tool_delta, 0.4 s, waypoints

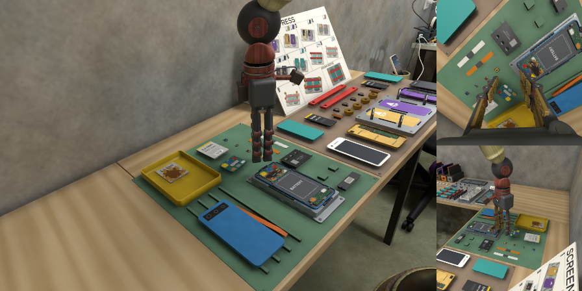R 64 378 600, -1 100 2, 11 2 -99, 53. Camera 437, -5 52 85, 100 9 0

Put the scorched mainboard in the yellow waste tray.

R517552500500499443500
